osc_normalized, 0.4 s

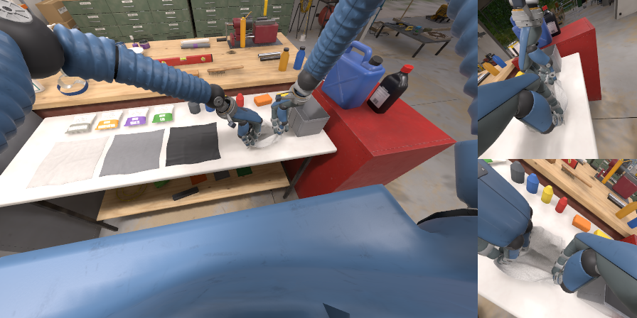R 659 -345 867, -29 -1 -96, 95 5 -29, 0, tips 26 73 193, 37 90 199, 7 85 197, -22 86 194. L 619 -169 862, -10 -1 -99, -40 92 3, 0, tips 27 -69 195, 37 -92 200, 7 -84 197, -22 -84 193. Camera 95 -17 1473, 57 -11 -81, -19 -98 0

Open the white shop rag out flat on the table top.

[-0.125, 0.003, -0.107, -0.001, 0.013, 0.001, 1.00, 0.000, 0.000, 0.000, 0.000, 0.000, 0.000, 0.000, 0.000, 0.000, 0.000, 0.000, 0.000, -0.117, -0.007, -0.101, 0.018, 0.009, 0.120, 1.00, 0.000, 0.000, 0.000, 0.000, 0.000, 0.000, 0.000, 0.000, 0.000, 0.000, 0.000, 0.000]
